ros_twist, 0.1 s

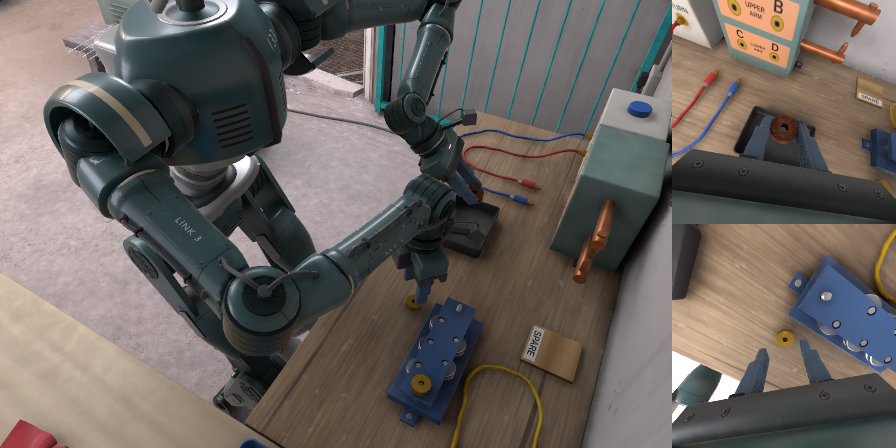R 430 2 61, 0 0 -100, 72 -69 0, 44. L 440 234 110, 69 14 -71, 19 -98 -1, 35. Base. Camera 596 -517 768, -37 59 -72, 86 52 -2

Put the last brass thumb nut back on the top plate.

right_twist: {linear: {x: 0.000, y: -0.004, z: -0.040}, angular: {x: 0.00, y: 0.00, z: -0.82}}
right_gripper: {position: 0.044}
left_twist: {linear: {x: 0.000, y: 0.000, z: 0.000}, angular: {x: 0.00, y: 0.00, z: 0.00}}
left_gripper: {position: 0.000}
cmd_vel: {linear: {x: 0.000, y: 0.000}, angular: {z: 0.00}}
